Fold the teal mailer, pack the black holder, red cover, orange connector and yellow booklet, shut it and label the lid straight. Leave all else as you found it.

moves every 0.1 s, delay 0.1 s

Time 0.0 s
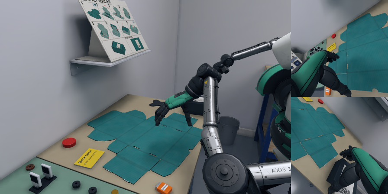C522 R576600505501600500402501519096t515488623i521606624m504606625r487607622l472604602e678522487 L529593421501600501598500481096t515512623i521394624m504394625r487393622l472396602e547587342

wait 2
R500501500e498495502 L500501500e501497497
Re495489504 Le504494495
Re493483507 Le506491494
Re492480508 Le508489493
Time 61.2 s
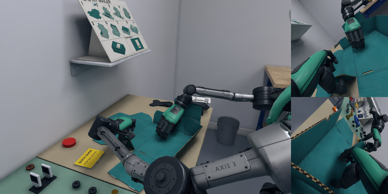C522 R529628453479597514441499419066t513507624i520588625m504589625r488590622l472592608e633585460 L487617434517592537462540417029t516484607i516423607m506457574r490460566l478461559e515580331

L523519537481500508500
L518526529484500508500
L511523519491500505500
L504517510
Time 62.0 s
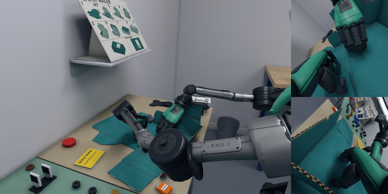C522 R529628453479597514441499419066t513507624i520588625m504589625r488590622l472592608e633585460 L498626450506599513459514410028t516483607i516423607m506457574r490460566l478461559e518576349

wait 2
Lt500501500
hold
L497503502
hold
Lt499501500
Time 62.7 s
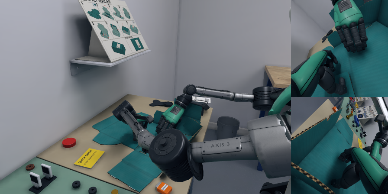C522 R529628453479597514441499419066t513507624i520588625m504589625r488590622l472592608e633585460 L498627450506599513459514410029t517483607i516423607m506457574r490460566l478461559e518576349

hold
L499502502
hold
L499495502
L499473502
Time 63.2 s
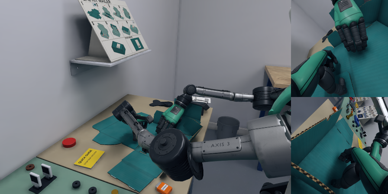C522 R529628453479597514441499419066t513507624i520588625m504589625r488590622l472592608e633585460 L498627450506599513459514410030t516484607i516423607m506457574r490460566l478461559e518576349

L500454499
L504448491502500499500t500499500e485486479
L511458480504500497500e485495465
L519476465508501495500e489508447
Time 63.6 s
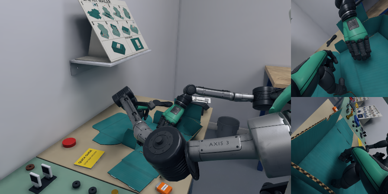C522 R529628453479597514441499419066t513507624i520588625m504589625r488590622l472592608e633585460 L499609447506599515459516410029t515484607i516423607m506457574r490460566l478461559e514572345

L526493454510502494500
L529500448511503493500
L530501448511503493500
L530502448511503493500
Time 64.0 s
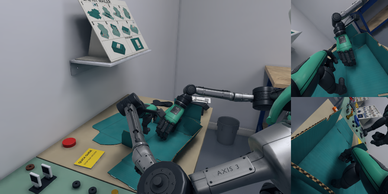C522 R529628453479597514441499419066t513507624i520588625m504589625r488590622l472592608e633585460 L512604427514594530459534415029t516483607i516423607m506457574r490460566l478461559e513578313

L530502449511502493500
L529502449512502493500
L529505450512503493500e521482439
L527512452510503493500e522479447
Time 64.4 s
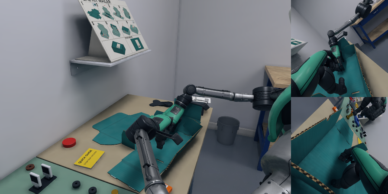C522 R529628453479597514441499419066t513507624i520588625m504589625r488590622l472592608e633585460 L523604408521587544460549422029t516483607i516423607m506457574r490460566l478461559e519577293

L520521461508502494500e521486461
L502533480505501496500e515506485
L483537499
L470524513
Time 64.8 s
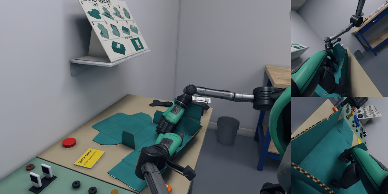C522 R529628453479597514441499419066t513507624i519588625m504589625r488590622l472592608e633585460 L527615396528581552462559429029t516483607i516423607m506457574r490460566l478461559e527575278

L467509520
L470500525
L476500529t500501500
L484500533
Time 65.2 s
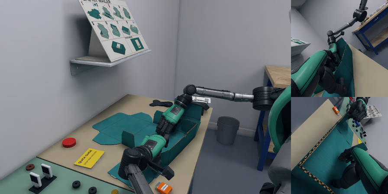C522 R529628453479597514441499419066t513507624i519588625m504589625r488590622l472592608e633585460 L516616405528581552462559429029t517484607i516423607m506457574r490460566l478461559e524583290

L491500535
L501500535e493507527
L511501533
L520501528t499499499
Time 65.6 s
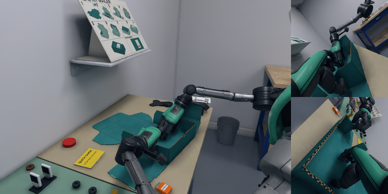C522 R529628453479597514441499419066t513507624i520588625m504589625r488590622l472592608e633585460 L516616417528581551461559429030t516484607i516423607m506457574r490460566l478461559e522586299

L526502521
L531502514
L532503507
L528503502
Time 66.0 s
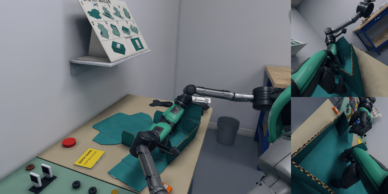C522 R529628453479597514441499419066t513507624i520588625m504589625r488590622l472592608e633585460 L527617424528581551461558429029t515483607i516423607m506457574r490460566l478461559e522588304

L521500499
L510492500
L504482500t500501500e493489495
L505468498499500500500
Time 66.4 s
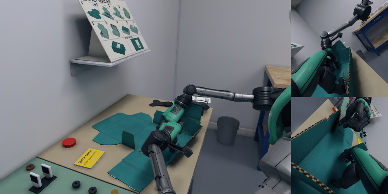C522 R529628453479597514441499419066t513507624i520588625m504589625r488590622l472592608e633585460 L534615423528581552461558429028t515483606i516423607m506457574r490460566l478461559e523588301

L512465493498500501500t501501500
L524483485496500502500
L527508484495500502500
L511529495
